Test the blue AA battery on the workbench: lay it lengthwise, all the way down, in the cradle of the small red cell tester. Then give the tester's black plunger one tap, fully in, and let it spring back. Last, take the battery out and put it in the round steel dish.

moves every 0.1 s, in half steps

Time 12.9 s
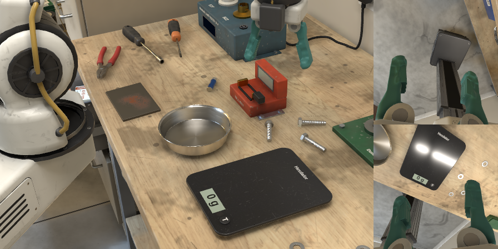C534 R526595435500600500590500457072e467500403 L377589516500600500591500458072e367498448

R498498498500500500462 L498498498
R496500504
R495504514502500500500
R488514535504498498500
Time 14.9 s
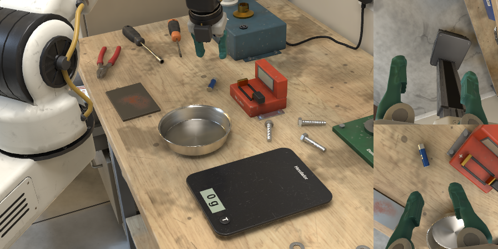C534 R502631517508596525595500469034e474532445 L376589516500600500591500458072e367498448

R487564567508496498500
R495566552508498498500
R500564538506498498500
R501544520
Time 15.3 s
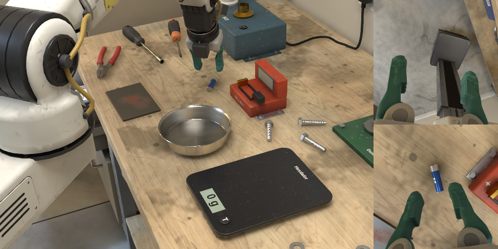C534 R501646528508595529596500471034e473550452 L376589516500600500591500458072e367498448

R502518506
hold
hold
hold
R500498498
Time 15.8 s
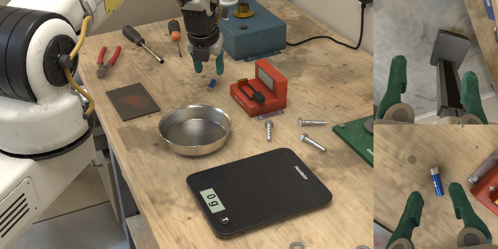C534 R501647528509595529596500471034e473553453 L376589516500600500591500458072e367498448

hold
R500496496
R500496496
hold
hold
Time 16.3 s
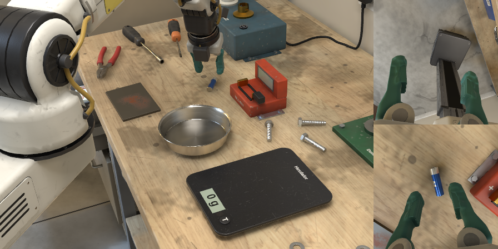C534 R501647528509595530596500471034e473552452 L376589516500600500591500458072e367498448

R500518502
R502540506
R504548508
R502544508502502500500
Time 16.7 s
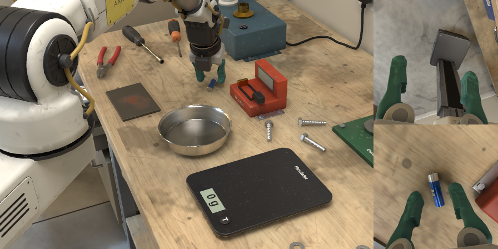C534 R502655530509595529596500471034e473561453 L376589516500600500591500458072e367498448

R500528504
R500510500
R500502498
hold
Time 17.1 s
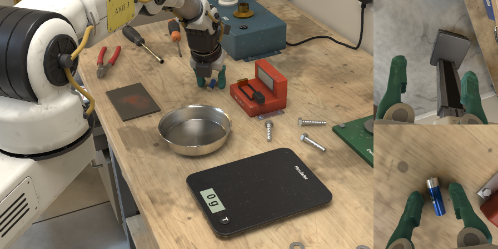C534 R502658531509595530596500470034e473566454 L376589516500600500591500458072e367498448

hold
R500498498500500498466
hold
hold
